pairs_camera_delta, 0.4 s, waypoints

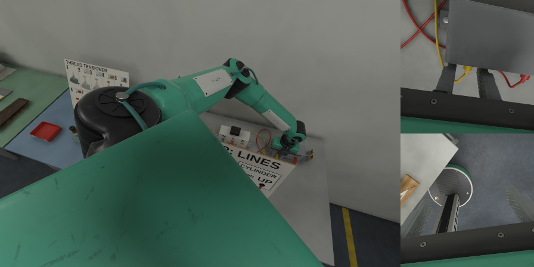R 531 219 151, 0 56 83, 54 69 -47, 110. L 391 110 883, 0 57 82, 95 25 -18, 30. Base. Head 57 56. Camera 845, 0 -56 -83

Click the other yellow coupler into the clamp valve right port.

R: position x=+0 y=+0 z=+0 rotation rx=-0.1 ry=+0.1 rz=+0.0 | L: position x=-62 y=-45 z=-39 rotation rx=+1.7 ry=-7.4 rz=-10.9 | base forward=+0 left=+0 turn_left=+0.0
